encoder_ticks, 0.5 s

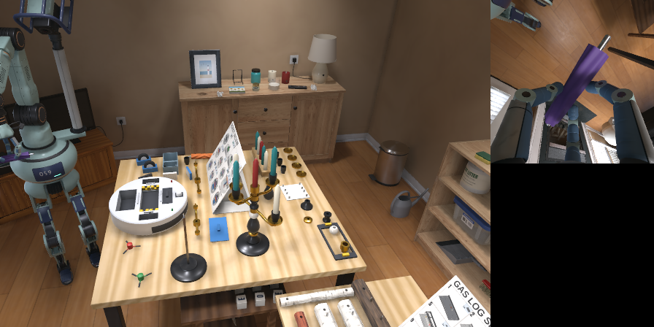R joints 27 -11 136 9 41 -29, 297 -129 232, 20 -2 -98, 98 -7 20, 41, tips 0 -25 147, 25 17 147, -25 17 147. Torso joints 319. Base. Camera 2016 17 1080, -71 46 -53, 53 84 2
2356,1921,3595,2151,2518,1717,41,0,-25,147,25,17,147,-25,17,147,319,0,0,2048

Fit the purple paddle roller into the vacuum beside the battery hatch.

2356,1923,3593,2153,2518,1716,26,0,-10,142,20,7,144,-21,8,144,319,114,-46,2262
